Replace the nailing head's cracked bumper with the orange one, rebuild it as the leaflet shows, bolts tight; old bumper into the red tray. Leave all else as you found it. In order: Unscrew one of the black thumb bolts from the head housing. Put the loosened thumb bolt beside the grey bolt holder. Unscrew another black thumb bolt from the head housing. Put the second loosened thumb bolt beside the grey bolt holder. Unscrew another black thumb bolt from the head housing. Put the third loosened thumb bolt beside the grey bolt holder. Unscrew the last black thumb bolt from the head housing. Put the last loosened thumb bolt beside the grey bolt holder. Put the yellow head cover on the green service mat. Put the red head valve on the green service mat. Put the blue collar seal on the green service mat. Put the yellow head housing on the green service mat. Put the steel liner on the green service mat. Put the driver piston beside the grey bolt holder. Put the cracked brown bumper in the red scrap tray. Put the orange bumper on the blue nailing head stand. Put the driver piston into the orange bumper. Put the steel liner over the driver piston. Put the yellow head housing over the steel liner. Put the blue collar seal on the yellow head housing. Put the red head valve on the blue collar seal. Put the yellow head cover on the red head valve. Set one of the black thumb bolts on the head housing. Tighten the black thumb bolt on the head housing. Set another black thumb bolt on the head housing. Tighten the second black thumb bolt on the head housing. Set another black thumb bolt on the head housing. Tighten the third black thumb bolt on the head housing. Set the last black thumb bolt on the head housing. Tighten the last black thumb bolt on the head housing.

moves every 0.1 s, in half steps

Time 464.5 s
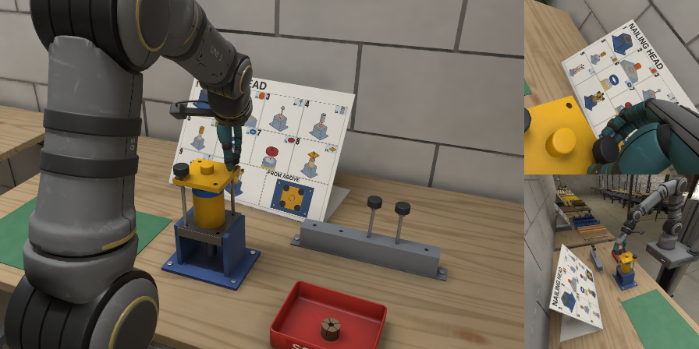C528 R491599446501600499501501600031t513517605i520561605m505561606e474520351

R502498503499388503500
R500496504502374503500e587540540
R500496504502364503500
R502496503500360504500
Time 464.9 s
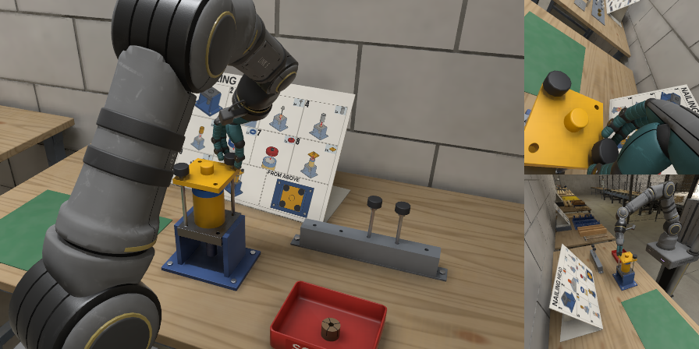C528 R491599446502600500433501574031t513517605i520561605m505561606e487525357

R503496501500358504500
R503498501499358503500
R504500500499358503500
R503502498498368501500
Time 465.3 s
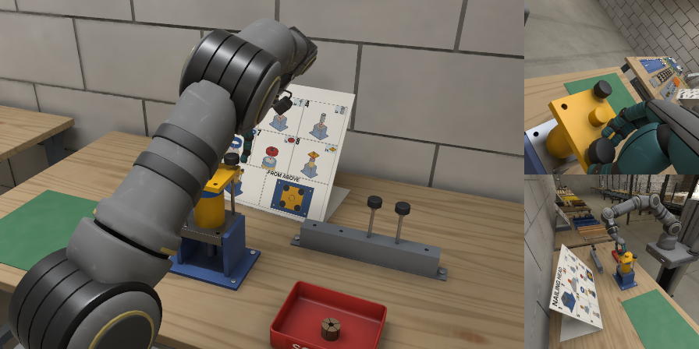C528 R491599447501600501400501499031t513517605i520561605m505561606e497541372

R503502498498386501500
R502502496498418501500
R501500497498454501500
R502500496497482499500
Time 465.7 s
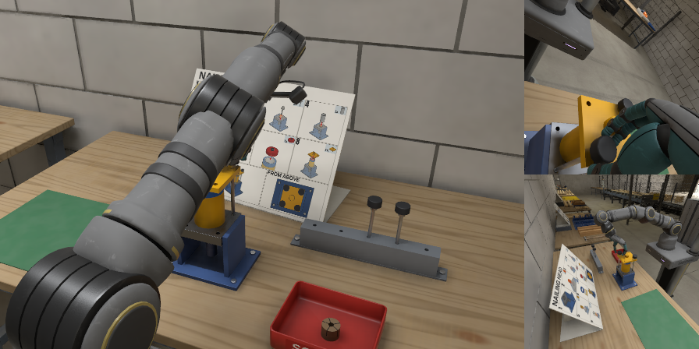C528 R491599447500600501411500455031t513517605i520561605m505561606e493557385

hold
hold
hold
Rt500506500i500495500m500494500
R500498500500502500500
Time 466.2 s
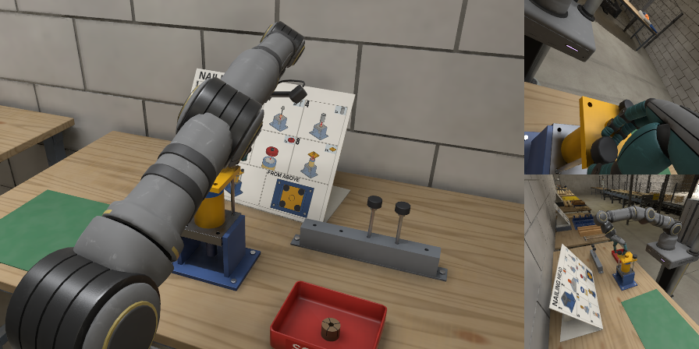C528 R491599446500600500411500455029t513518605i520560605m505560606e493558386

R500498500500508500500t500506500i500495500m500494500
R500498500500516500500t500501500i499495500m500499500
R502500499500538500500t500506498i499497499m500497498
R502500499500562500500t501513496i499495498m500494497
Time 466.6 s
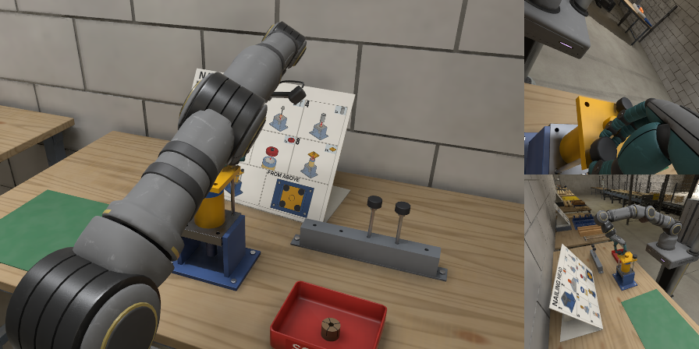C528 R491599446500600500407500463023t512521605i520556606m505556606e494555384

R502498499501594502500t502518495i499493498m500492497
R500498500501616502500
R499498498501630502500
R499498498500634500500i498493498
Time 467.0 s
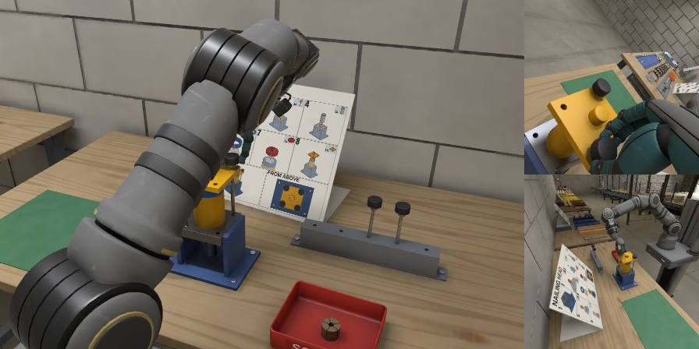C528 R491599446500600500403500524021t512522604i521556605m505555605e497539369

R499498498500636500500
R500498500500636500500
R500500500500634500500
R500500500500632500500
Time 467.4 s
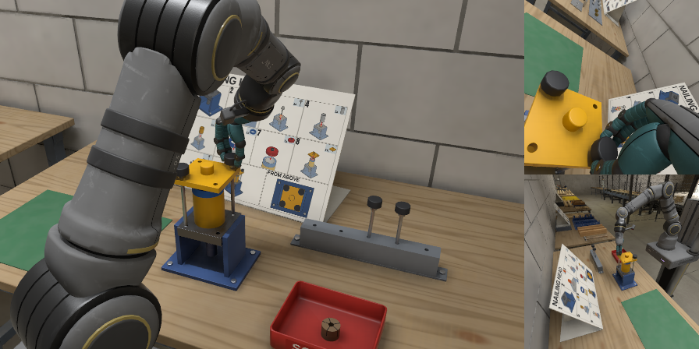C528 R491599446500600499451501587021t511522604i520556605m505555605e486525355

R500500500502620499500
R500500500502608499500
R498500501502596499500
R498500501500592500500e438494506
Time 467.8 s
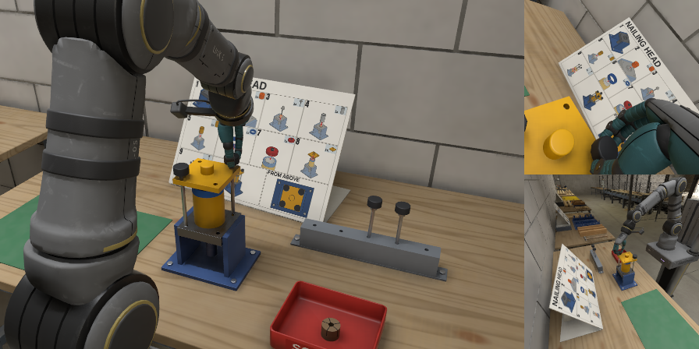C528 R491599446499600500517501599020t512523604i520556605m505555605e474520350

R498500501499592498500
R498498501499596498500
R499498503500610496500
R500498504500624496500t504515495i499492498m500491497
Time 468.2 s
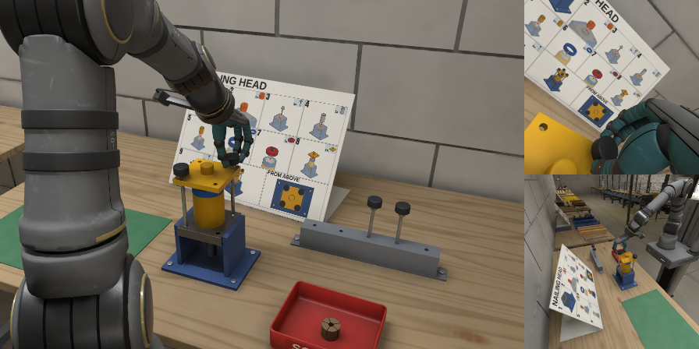C528 R491599446498600500568502573020t511523604i520557605m505556605e465521354

R502498503499634494500
R502498503498636497500
R501498502498636497500
R499498503499634498500
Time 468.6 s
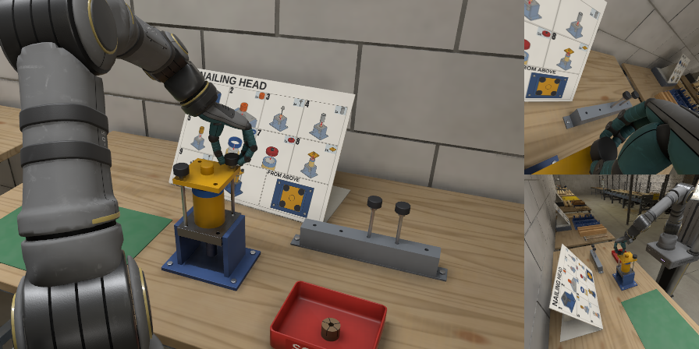C528 R491599446499600501600501502021t512522604i520555605m505555605e458529368

R499498503498634497500t504517495m500494497
R499498503497630499500
R499500503497614499500
R501500502497588499500
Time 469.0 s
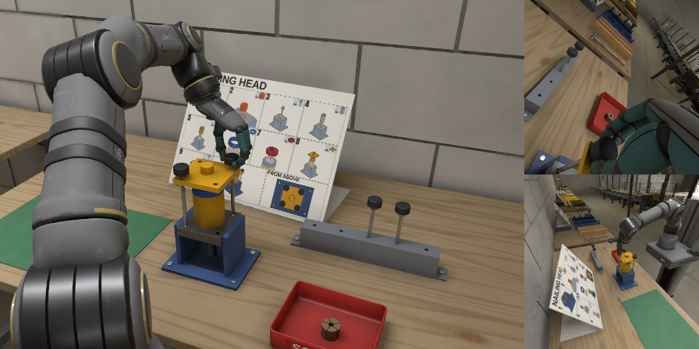C528 R491599446500600501573501431020t511523604i520556605m505556605e459545385

R500498500497552499500
hold
hold
hold
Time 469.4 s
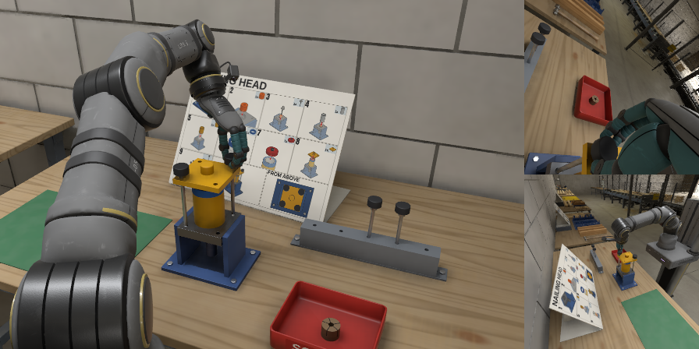C528 R491599446500600500555500417021t511523604i520556605m505556605e463552389

R503498501500486500500t505514496i499493498
R503498501500468500500t502507499i500497499m500497499
R503498501500430500500t499500500i500501500m500501500
R503498501500394500500t499499500
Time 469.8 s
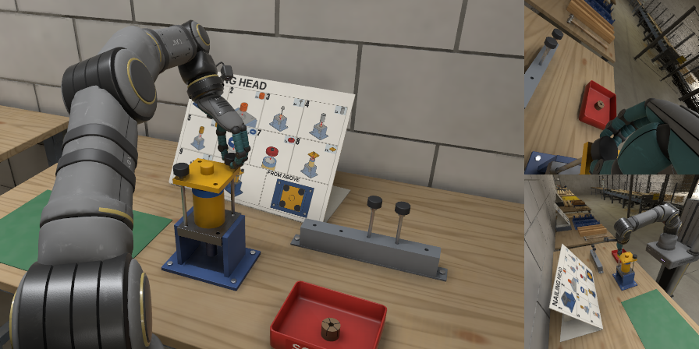C528 R491599446500600500568500427022t512522604i520557605m505556605e460548386

R503498501500368500500t500499500i500502500m500502500
R501498497500358500500t500498500i500503500m500502500
R499498498499356498500t500497500i500504500m500503500
R499498498499356498500t499498499i500502500
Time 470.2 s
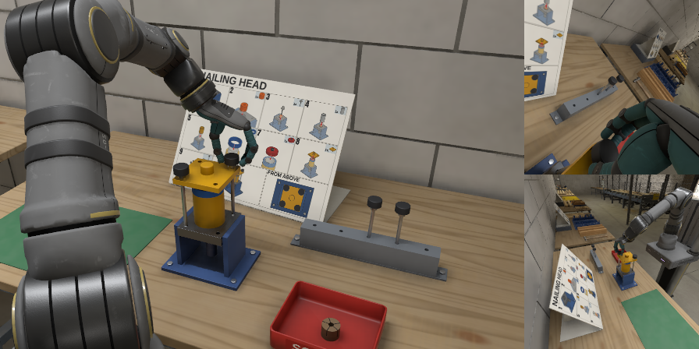C528 R492599446499600500600501497028t512518605i520560605m505559605e457530369

R497500499500356500500t499498499
R499500498500360500500t500499500
R499498498502374499500
R500498500502390499500t501500500
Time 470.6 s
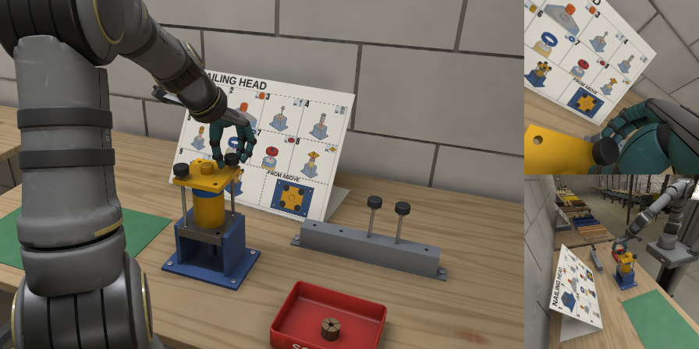C528 R491600446500600499570501572031t511517604i520561605m505561605e464521355

R502498499501402502500t501501500
R503498501500408500500
R506498501501412502500i500501500
R504498502501412502500
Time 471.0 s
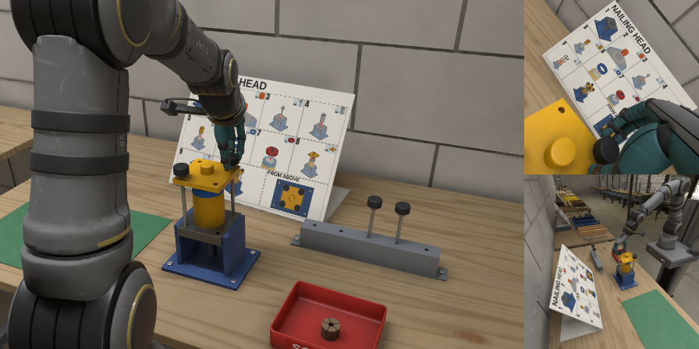C528 R491600446501600499521501598030t512518604i520561605m505561605e472520351

R502498503501402502500
R500496504501386502500
R499496503502372503500
R499496503502364503500
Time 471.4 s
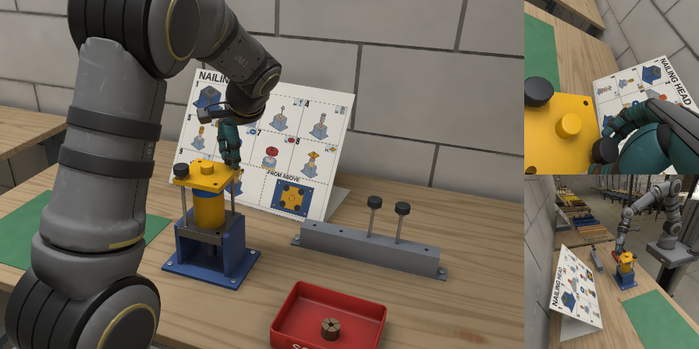C528 R491600446502600499459502591031t512518604i520561605m505561605e481523355

R501498502502360503500
R501498502500358504500
R503500501499356503500
R503500501499356503500
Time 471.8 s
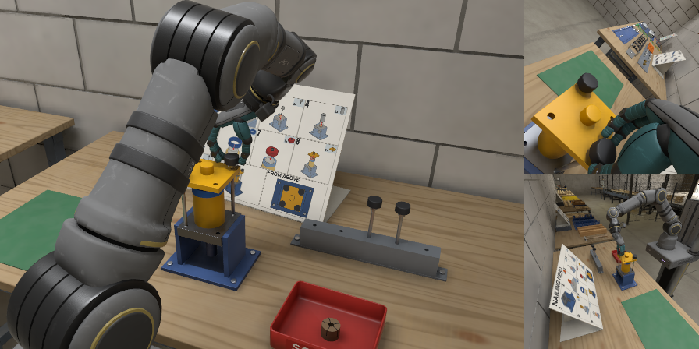C528 R491599446501600501405501531031t512518604i520561605m505561605e493535369

R502500499498368501500
R502500499498386501500
R501502497497418499500
R501502494498454501500
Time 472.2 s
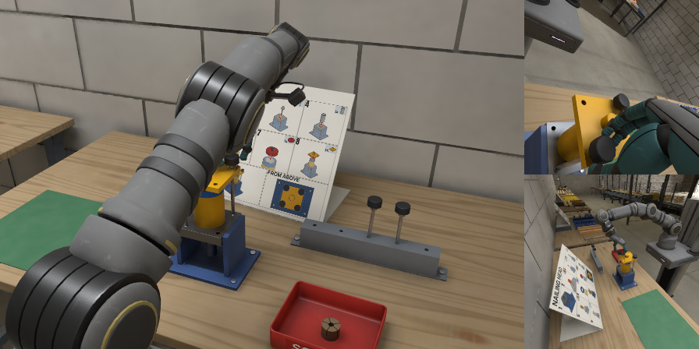C528 R491599447500600501406501467031t512518604i520561605m505561605e493554384

hold
R502498496
hold
hold
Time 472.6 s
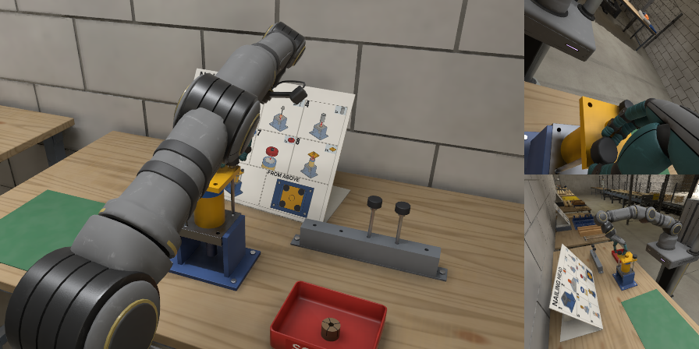C528 R491599446500600500411500455031t512518604i520561605m505561605e492557386

R500500500
hold
Rt500504500i500495500m500495500
hold
R502498499500504500500t500504500i500495500m500495500
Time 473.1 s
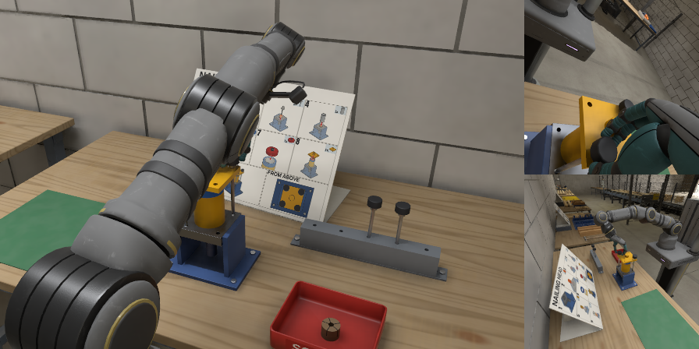C528 R491599446500600500411500455025t512520604i520558605m505557605e492557386

R502498499500510500500t500499500i500495500m500495500
R502498499500526500500t501500500i500499500m500499500
R502500499500550500500t501506499i499497499m500497499
R503498501500578500500t501514497i499495498m500495497
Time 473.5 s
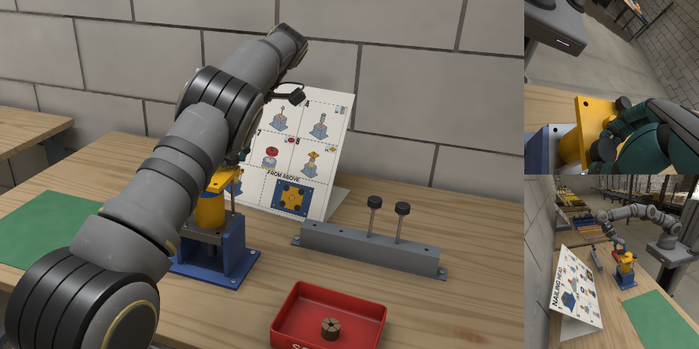C528 R491599446500600500406500467023t513520604i520556605m505556606e494552383

R502498499500606500500t501516496i499493498m500492497
R500498500500624500500i499493498m500493497
R499498498500634500500t502515496i498492498m500492497
R500498500500636500500
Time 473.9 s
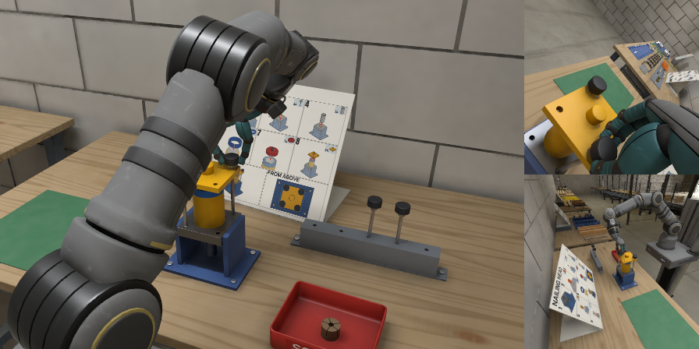C528 R491599446500600500406501534021t512522604i520555605m505555605e494535368

R500498500500636500500
R502498499502636499500
R501500497502634499500
R501500497502626499500
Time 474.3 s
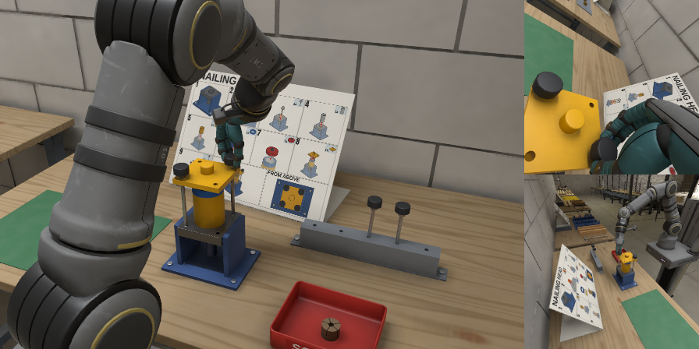C528 R491600446501600499460501592021t512522604i520555605m506555605e482523355

R499500498502610499500
R500500500500596500500
R498500501500588500500
R498500501500586500500
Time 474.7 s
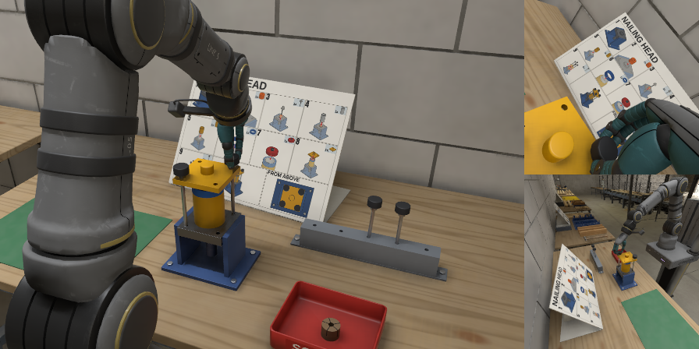C528 R491600446499600499521501598020t512522604i520556605m506555605e472520351

R498500501502586499500
R498500501501594497500e449510525
R498498501500608496500
R499498503498624497500
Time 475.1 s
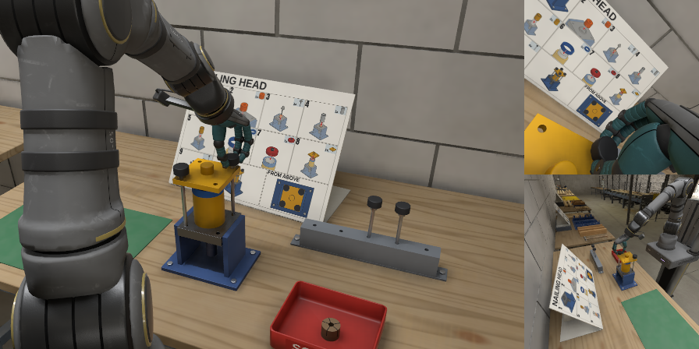C528 R491600446498600500570501572020t512522604i520556605m506555605e464521354

R501498502498632497500
R501498502498636497500
R501498502498636497500t504515496i499492498
R499498503498636497500
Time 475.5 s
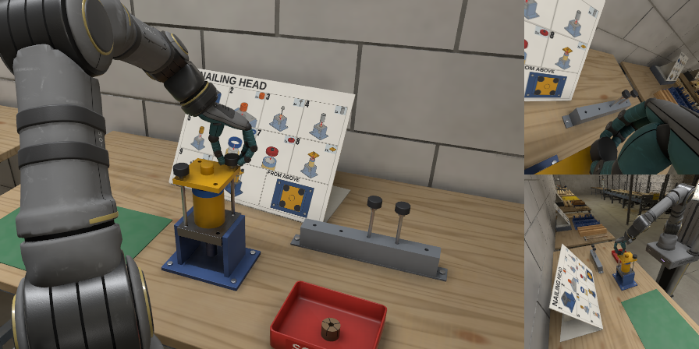C528 R491599446499600500600501500021t512522604i520555605m506555605e457530368

R499498503499636498500
R499500503499628498500
R499500503497610499500
R501500502497584499500
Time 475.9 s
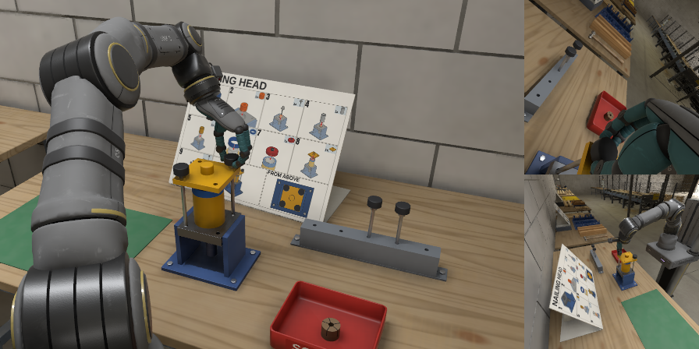C528 R491599446500600501572501431021t511522604i520555605m506555605e458546385

R500500500497550499500
hold
hold
hold
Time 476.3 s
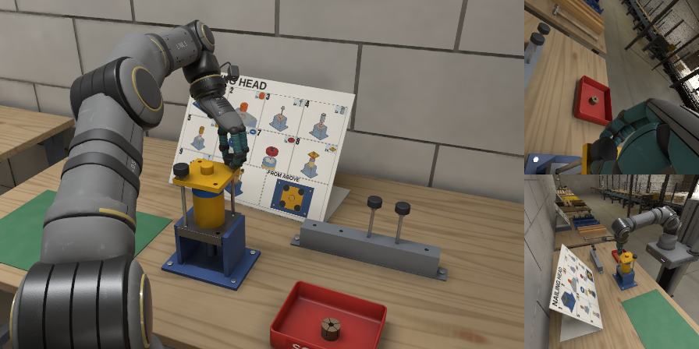C528 R491600446500600500555500416021t511522604i520555605m506555605e462553389

R501498502498486501500t504514496i499493498m499493498
R501498502498466501500t502506499i500497499m500497499
R501498502500428500500t500499500i500501500m500501500
R501498502500394500500i500501500
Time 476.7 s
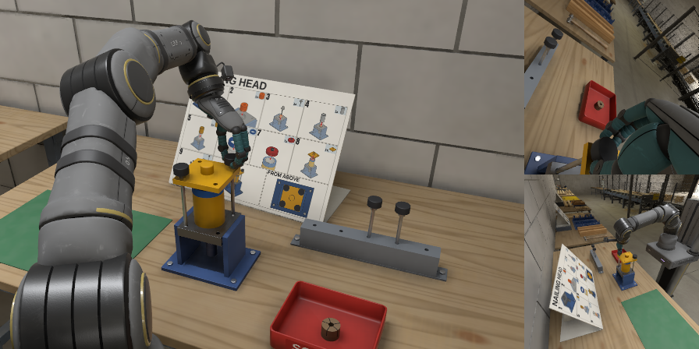C528 R491600446500600500568500427022t512521604i520556605m505556605e459548386

R501498502500368500500t500498500i500502500m500502500
R500500500499358498500t500498500i500502500m500502500
R499500498499356498500t500497500i500504500m500503500
R499500498499356498500t499497500
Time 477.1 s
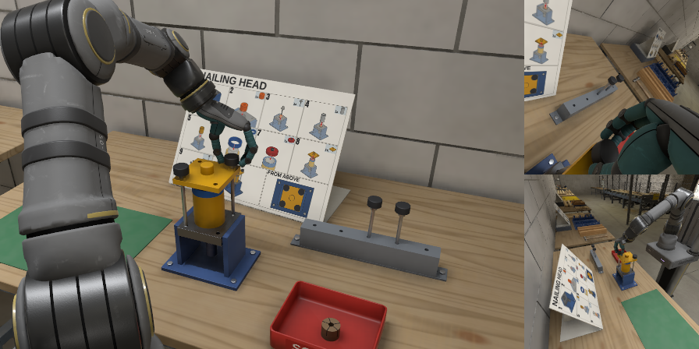C528 R492600447500600500600500497028t512518605i520559605m505559605e456531370

R499498498500356500500
R497498499500358500500t500499500m500501500
R499498498500372500500t501500500
R500498500502388499500t501501500m500501500
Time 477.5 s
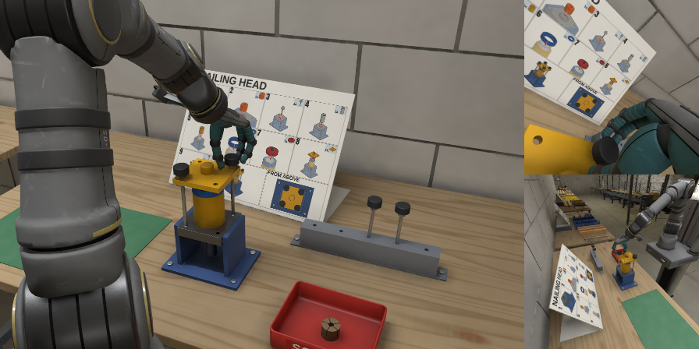C528 R491600446499600499570501572031t511517604i520561605m505560606e464521355

R501498502502402499500t501501500
R503498501502408499500
R504498502502410499500
R504498502500410500500
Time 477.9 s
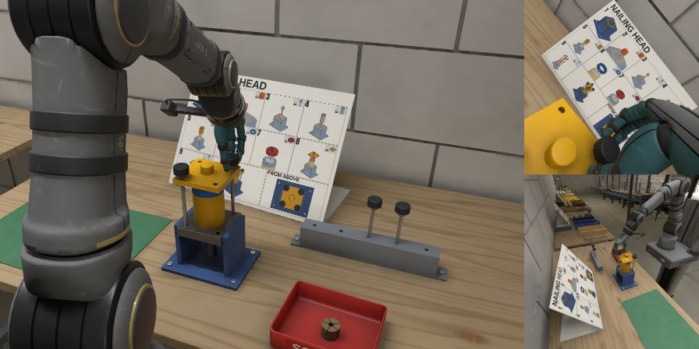C528 R491600446500600499521501598031t512517604i520561605m505561606e471520351

R502496503500400500500
R500498504501386502500
R500496504502372503500
R500496504502362503500
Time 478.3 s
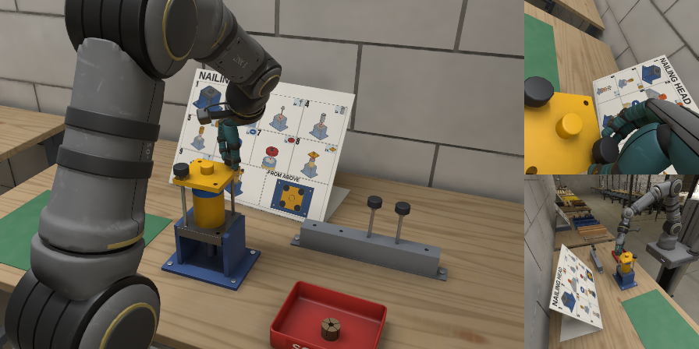C528 R491600446501600499459501591031t512517604i520561605m505561606e481523355

R501498502502358503500
R501498502501356502500
R502500499499356503500
R502500499498356501500
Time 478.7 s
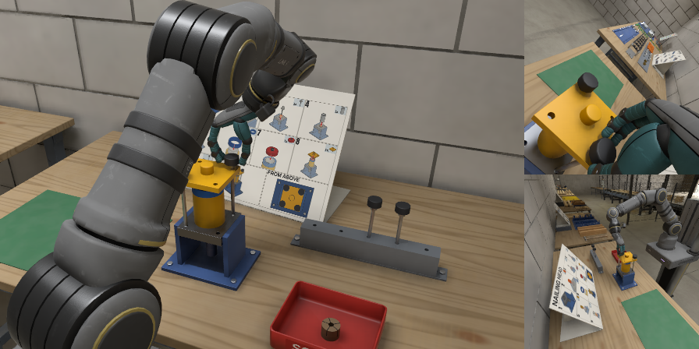C528 R491599446501600501405501531031t512517604i520561605m505561606e492535369

R502502499498368501500
R502502499498386501500
R503502498498418501500
R501502497498452501500
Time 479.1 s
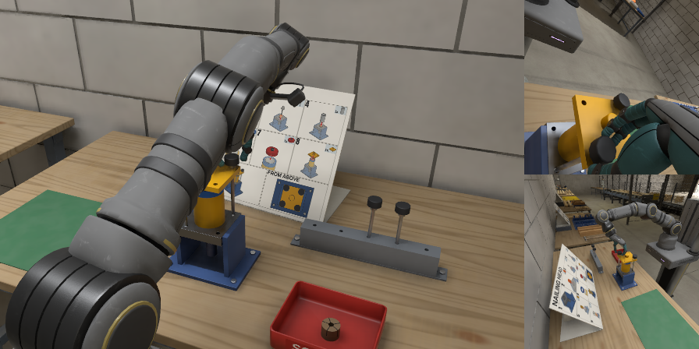C528 R491599447500600501407500463031t512517604i520561605m505561606e492554384

hold
R501500497
hold
hold
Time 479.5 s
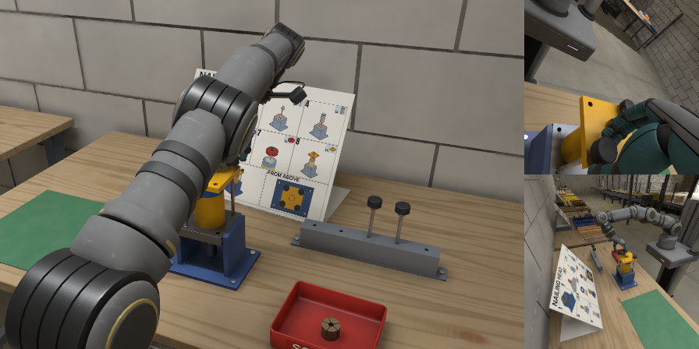C528 R491600446500600500411500455031t512517604i520561605m505561606e491557386

Rt500505500i500495500m500494500
R502498499500502500500
R502498499500508500500t500505500i500495500m500494500
R502498499500516500500t501500500i500495500m500494500
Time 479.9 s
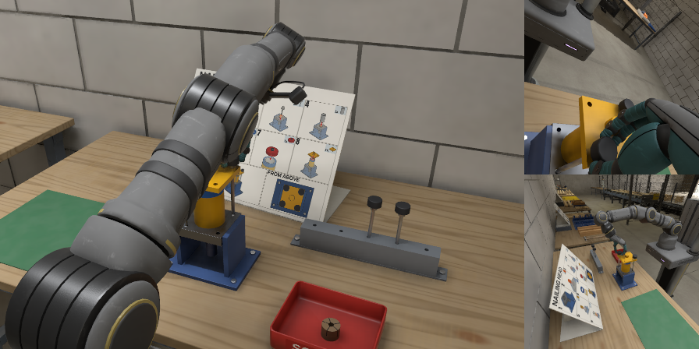C528 R491600446500600500410500457023t512521605i520557606m505556606e492557386

R500498500500538500500t501505498i499497499m500497498
R500498500500562500500t501512497i499495498m500495497
R502498499500594500500t502518495i499493498m500493496
R502498499500616500500i499493498
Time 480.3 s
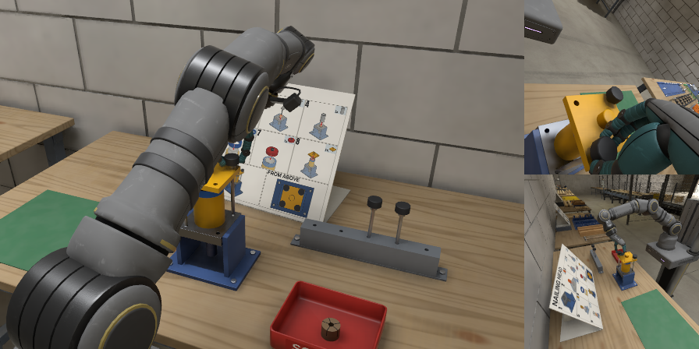C528 R491600446500600500400500495021t512522604i521556605m505555605e494547379

R502498499500630500500i499492498
R499498498501634502500
R499498498503636501500
R499498498502636499500i498493498
